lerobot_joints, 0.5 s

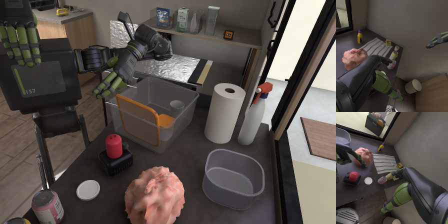R joints 149 10 -89 82 -69 97 -106, 360 36 444, 0 0 -100, 100 0 0, 96, tips 15 -12 123, 21 106 124, 4 106 125, -13 107 122, -28 104 102. L joints 120 77 -87 114 130 -60 54, 382 181 345, -22 -80 -55, -98 19 12, 96, tips 15 12 123, 23 -106 124, 6 -106 125, -10 -40 66, -21 -39 60. Torso joints 445. Camera 999 99 676, -71 39 -59, 44 90 7
{"right_j1.pos": 149.1, "right_j2.pos": 10.0, "right_j3.pos": -89.1, "right_j4.pos": 82.4, "right_j5.pos": -69.0, "right_j6.pos": 97.3, "right_j7.pos": -106.1, "right_grip.pos": 100, "right_thumb_x.pos": 14.9, "right_thumb_y.pos": -12.0, "right_thumb_z.pos": 123.1, "right_index_x.pos": 21.1, "right_index_y.pos": 105.6, "right_index_z.pos": 124.2, "right_middle_x.pos": 3.9, "right_middle_y.pos": 106.3, "right_middle_z.pos": 125.3, "right_ring_x.pos": -12.6, "right_ring_y.pos": 106.7, "right_ring_z.pos": 121.6, "right_little_x.pos": -28.2, "right_little_y.pos": 104.3, "right_little_z.pos": 102.2, "left_j1.pos": 120.2, "left_j2.pos": 77.2, "left_j3.pos": -87.1, "left_j4.pos": 114.4, "left_j5.pos": 129.8, "left_j6.pos": -60.1, "left_j7.pos": 54.2, "left_grip.pos": 100, "left_thumb_x.pos": 15.0, "left_thumb_y.pos": 12.3, "left_thumb_z.pos": 123.0, "left_index_x.pos": 23.2, "left_index_y.pos": -105.6, "left_index_z.pos": 124.3, "left_middle_x.pos": 6.0, "left_middle_y.pos": -106.2, "left_middle_z.pos": 125.3, "left_ring_x.pos": -9.6, "left_ring_y.pos": -40.0, "left_ring_z.pos": 66.5, "left_little_x.pos": -21.2, "left_little_y.pos": -38.6, "left_little_z.pos": 60.0, "t1.pos": 445.4}

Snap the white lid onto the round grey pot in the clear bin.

{"right_j1.pos": 149.1, "right_j2.pos": 10.0, "right_j3.pos": -89.1, "right_j4.pos": 82.4, "right_j5.pos": -68.9, "right_j6.pos": 97.3, "right_j7.pos": -106.1, "right_grip.pos": 100, "right_thumb_x.pos": 14.9, "right_thumb_y.pos": -12.0, "right_thumb_z.pos": 123.1, "right_index_x.pos": 21.1, "right_index_y.pos": 105.6, "right_index_z.pos": 124.3, "right_middle_x.pos": 3.9, "right_middle_y.pos": 106.3, "right_middle_z.pos": 125.3, "right_ring_x.pos": -12.6, "right_ring_y.pos": 106.7, "right_ring_z.pos": 121.6, "right_little_x.pos": -28.2, "right_little_y.pos": 104.3, "right_little_z.pos": 102.2, "left_j1.pos": 119.4, "left_j2.pos": 77.0, "left_j3.pos": -87.3, "left_j4.pos": 115.1, "left_j5.pos": 130.0, "left_j6.pos": -59.2, "left_j7.pos": 55.3, "left_grip.pos": 100, "left_thumb_x.pos": 15.0, "left_thumb_y.pos": 12.0, "left_thumb_z.pos": 123.1, "left_index_x.pos": 22.6, "left_index_y.pos": -105.6, "left_index_z.pos": 124.3, "left_middle_x.pos": 5.5, "left_middle_y.pos": -106.2, "left_middle_z.pos": 125.3, "left_ring_x.pos": -9.7, "left_ring_y.pos": -40.1, "left_ring_z.pos": 66.4, "left_little_x.pos": -21.0, "left_little_y.pos": -38.6, "left_little_z.pos": 60.0, "t1.pos": 445.4}
